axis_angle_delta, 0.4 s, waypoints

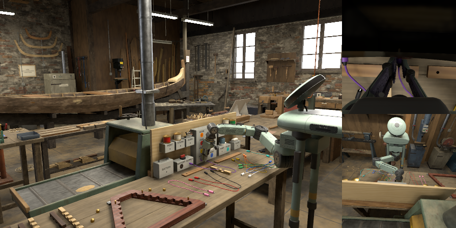R 792 67 56, 28 0 -96, 2 -100 1, 13. Base. Camera -392 1554 698, 71 -68 -16, -70 -72 -2

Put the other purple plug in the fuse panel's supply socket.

position: 1.1 -0.3 -0.1; rotation: -0.02 -0.96 -0.26 1.3; gripper: 0.8
base: 0.0 0.0 0.0
